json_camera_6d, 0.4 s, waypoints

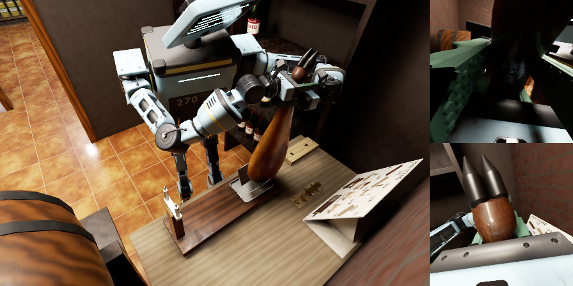R 309 -200 770, 96 -17 23, 28 67 -69, 42. L 208 -143 785, -95 20 -24, -31 -66 68, 41. Base. Camera 942, 1 -71 -70
{"right": {"position": [0.309, -0.200, 0.770], "rotation": [0.036, -0.725, -0.688, 0.282, 0.667, -0.689], "gripper": 0.042}, "left": {"position": [0.208, -0.143, 0.785], "rotation": [0.019, -0.719, -0.695, -0.311, -0.665, 0.679], "gripper": 0.041}, "base": [0.000, 0.000, 0.000]}

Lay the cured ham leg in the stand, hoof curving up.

{"right": {"position": [0.311, -0.201, 0.771], "rotation": [0.039, -0.733, -0.680, 0.280, 0.661, -0.697], "gripper": 0.032}, "left": {"position": [0.210, -0.142, 0.786], "rotation": [-0.009, -0.714, -0.700, -0.299, -0.666, 0.683], "gripper": 0.065}, "base": [0.000, 0.000, 0.000]}
